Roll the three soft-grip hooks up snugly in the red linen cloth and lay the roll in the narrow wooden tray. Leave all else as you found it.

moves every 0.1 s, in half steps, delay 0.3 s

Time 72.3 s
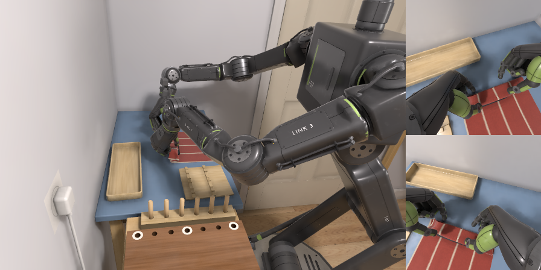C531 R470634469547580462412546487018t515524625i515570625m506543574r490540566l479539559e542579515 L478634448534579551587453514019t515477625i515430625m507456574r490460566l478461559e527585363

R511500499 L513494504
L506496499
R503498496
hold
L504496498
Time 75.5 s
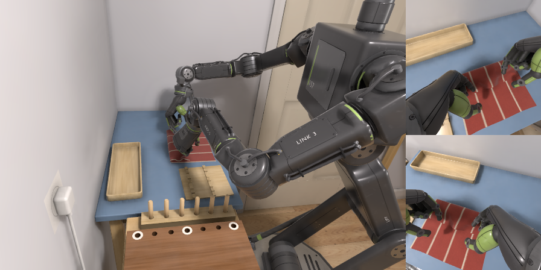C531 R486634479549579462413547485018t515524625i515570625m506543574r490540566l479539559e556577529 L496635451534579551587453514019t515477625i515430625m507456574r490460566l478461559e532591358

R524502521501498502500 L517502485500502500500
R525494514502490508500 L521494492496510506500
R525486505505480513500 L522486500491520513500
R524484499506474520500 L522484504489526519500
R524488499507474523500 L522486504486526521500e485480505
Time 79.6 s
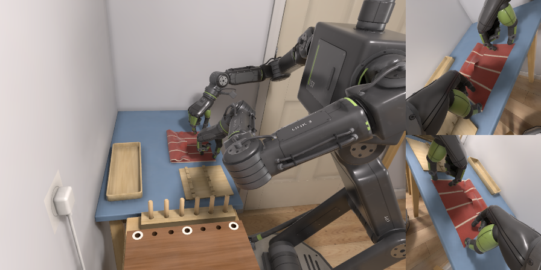C531 R503639489500600500426500433018t515524625i515570625m506543574r490540566l479539559e588582536 L512640446500600500592499462019t515477625i515430625m507456574r490460566l478461559e527584360

hold
L501506497
Rt499505500i500496500 Lt501495500i500505500
R501504497 L499506498
R498504496t500505500 L497504499i500505500
R498504496t500505500i500495500 L497504499t500495500i500506500
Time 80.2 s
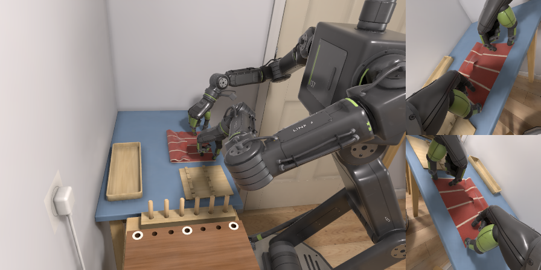C531 R503640489500600500425500433018t515524624i515570625m506543574r490540566l479539559e588584536 L512640447500600500592500461018t514476624i515430625m507456574r490460566l478461559e527585360

R500504496t500506500 L497504499t500495500i500506500
R499504494i500495500 L497504499t500495500i500507500
R499504494t500506500i500495500 L497506499t501495500i501507500
R499504494t501506500i501495500 L497506499t500495500i501508500
R500504496t501507500i501494500 L499506498t500495500i501508499
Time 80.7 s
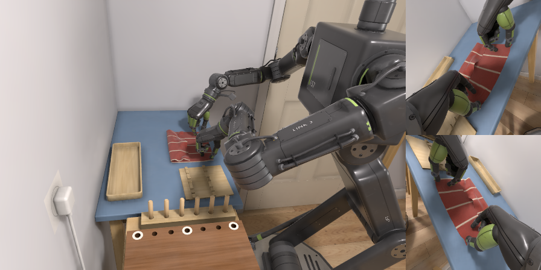C531 R502640488500600500425500433010t515530625i515565626m506543574r490540566l479539559e587584535 L511640447500600500592500462009t514470625i515437626m507456574r490460566l478461559e527585360

R498504496t501507499i501494500 L499506498t500495500i501509499
R497504495t500508499i500494500 Lt500495500i501508498
Rt500507499i500494499 L499506498t500495500i501507499
R500504496t500505500i501494500 Lt501494500i501505499
Rt500505500i501494499 Lt501493500
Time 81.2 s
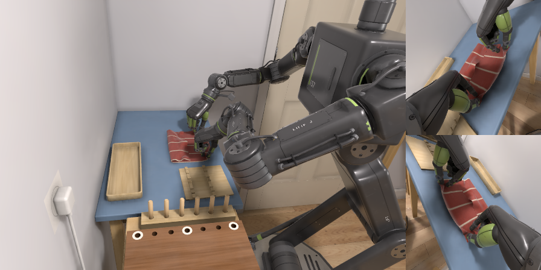C531 R501640487500600500426500433000t515538625i516556626m506543574r490540566l479539559e586585535 L510640448500600500592500462000t514463625i517448626m507456574r490460566l478461559e527585361

R502504499501500497500t500506500 L498506496t501492499
Ri501494498 Li500499500
R501502497t501504498i501497499 L498504496t501491497i500505499m500500499r500500499
R501494497t501510497i501491497m500500498r500500499l500500499 L498494496t502488495i502510496m500500497r500500497l501500498
R501482497t502514495i502486495m500500497r500500497l500500497 L498482496t502486494i502513495
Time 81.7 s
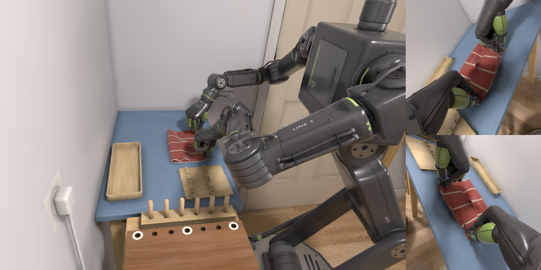C531 R500640487500600501426500433000t515542626i517552626m506543574r490540566l479539559e585585534 L510640448500600500592500461000t514460626i517450625m507456574r490460566l478461559e527585361

R497466499t502515495i502485494m500500497 L498468496m500500497r500500497l501499497e487482502
R497462499m500500497r500500497l501500497 L499464498t503486495m500500497r500500497
R501474497m500500497r500500497l501501498 L499474498m500500497r500500497l500500498
Rm500500497r500500497l501501498 Lm500500497r500500497l500500498
Rm500500497r500500497l500500498 Lm500500497r500500497l500500498
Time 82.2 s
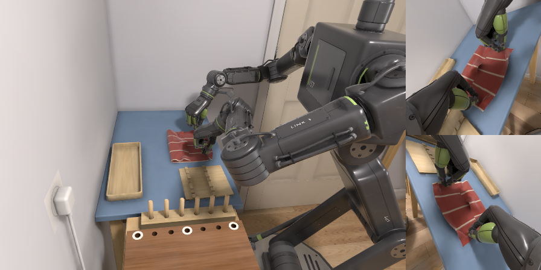C531 R500636487500600501426501433000t514543625i516552626m506544571r490540563l479539557e585584535 L509636448500600500592500462000t513458625i517449625m507456571r490460562l479460556e526583361

Rt502509496i501491497m500500497r500501497l500500498 Lt503487496i502511496m500500497l500499498
Rr500501499l500501499 Lm500500497r500499498l500499498
Rt502504499i501496499r499502500 Lt502495499i501504499m500500497r500499498l500499498
Rt502503499m500500502r499501502l500500502 Lt502496499i501503499m500499500r500499500l501500500
Rm500500503r500500503l500499503 Lt502496498m500500503r500500503l501501502
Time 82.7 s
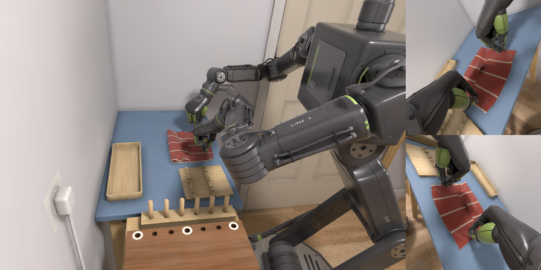C531 R500634487501600501426501433000t513542625i516552626m506544567r490540559l479540553e584583536 L508634448500600500592500462000t513458625i517449626m507456566r490460558l478459553e525581361

Rt501504498i500497499m500500504 Lt501497498i500502499m500500505r500500504l500501504
Ri501497499m500500503r500500502l501499502 Lt501498499i500499500m500501505r500500505l500501504
Rt501505498i501497499 Lm500500505r500500504l500501504
Rt501505498 Lm500500504r500501503
Rt501503499i500501500m500500501r500500501l500500501 Lr500501502
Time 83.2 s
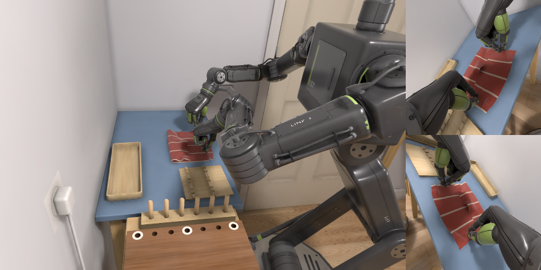C531 R500634487501600501426501433000t514540625i517551626m506543570r490541562l478540556e584583536 L508634448500600500592500462000t513461625i517450625m507456568r490459561l479460555e525581361

Rm500500502r500500502 Li500497501m500500502r500500502l500500501
Rt501503499m500500502l500500502
Ri500502500m500500502r500500502 Lt501496499i500499500
Lt501492497i500505498m500500499r500500499l501500499
Lt502491497i501506498m500500497r500500497l501500497
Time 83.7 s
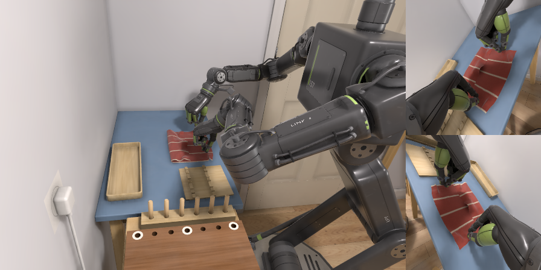C531 R500634487501600500426501433000t514539625i518550625m506543572r490541564l479539558e584583536 L508634448500600500592500462000t514461625i518449626m507456573r490460565l478461559e525581361

Lt501498499i500498500l500500498
Lt501497499m500500499r499500500l500500501
Lt501497499m500500501
Lt501496499i500499500m500500502r500500502
hold
hold
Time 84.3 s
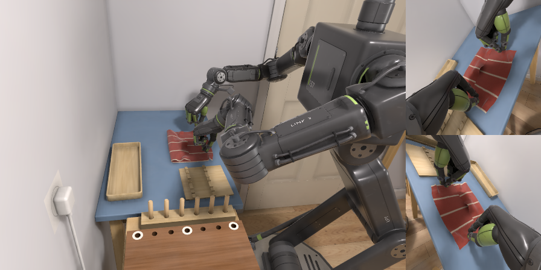C531 R500634487501600500426501433000t514539625i518550625m506543573r490541565l479539559e584583536 L508634448500600500592500462000t513461625i518450625m507456571r490460564l479461558e525581361

Li500498500
hold
hold
hold
hold
hold
Lt501497499
hold
hold
Lt501496499
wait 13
Li500497500
Lt501497498
Rt501503499
Lt501496499i500498500
Lt501494498i500500499m500500498r500500498l500500499
Lm500500497r500500497l500500498
Lt501495499i500499500
Lt501495499i500499500m500500498l500499498
Lr500499499
Lt501496499i500498500
Lt501497499m500500501l501500500
Lr500500501l501501501
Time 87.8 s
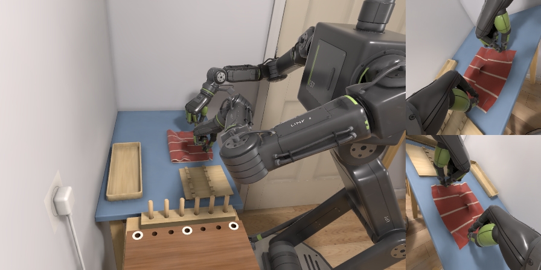C531 R500634487501600501426501433000t514538625i518550625m506543573r490541565l479539559e584583536 L508634448500600500592500462000t513461624i518451625m507456569r490459562l478460556e525581361

Li500498500
Li500498500
Li500498500
Li500498500
Li500498500
Li500498500
Li500498500
Li500498500
Li500498500
Li500498500
Lt501496498i500498500
Li500498500
Li500498500
Li500499500m500500499r499500499l500499499
hold
Lm500500498r500500498
Ll500500499
hold
Li500498500
Li500498500
Li500498500
Li500498500
Li500498500
Li500498500
Li500498500
Li500498500
Li500498500
Li500498500
Li500498500
Li500498500
Li500498500
Li500498500
Li500498500
Li500498500
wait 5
Li500497500
L504498498500498500500t500497499i501497500
R502498499500504500500t500500499i499506501 L504500498500494500500t500501499i500494501m500500501r500500501l501500501
R504500500500510500500t500491500i498517503 L505500497500488500500t500511500i499485502m500500504r500500502l501501502
R505502502501514502500t500486500i498517501m500500501 L506502495500482500500t500517500i498479501m500500505r500502503l501502503
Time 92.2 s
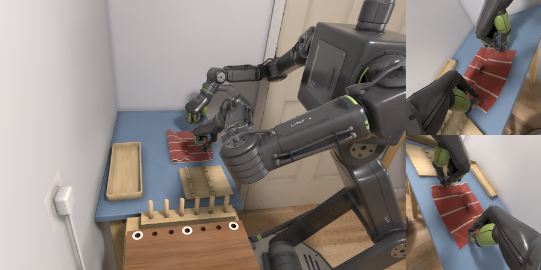C531 R500634487501600501426501433000t514538625i518550625m506543573r490541565l479539559e584583536 L508634448500600500592500462000t513461623i519451625m507456568r490459561l478460555e525581361

R506502504501516502500t501487500i498520501 L507502496500480500500i498479500m500500505r500501503l500501503
R507502505500518500500i499512499 L507502496500480500500t501508500i498488498
R506502504500516500500i499504499 L507502496500480500500t501502501i498496499r500500502
R505502502500514500500 L506504495500482500500t501499501r500500502l500500501
R504502503500512500500t500501500 L505504497500486500500i499502500
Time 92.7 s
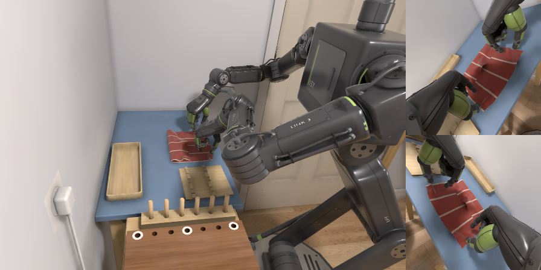C531 R501635487500600500419501442016t515525624i516569627m506543574r490541565l479539559e586584536 L510635447501600500597499475019t513477623i517431626m507456574r490460564l479462558e526584363

R503510501t500501500 L504510498t501498500
R504520498 L502520499
R503522496 L501524497
R502518499 L501520497t500499500e502502504
R502510499 L501510497
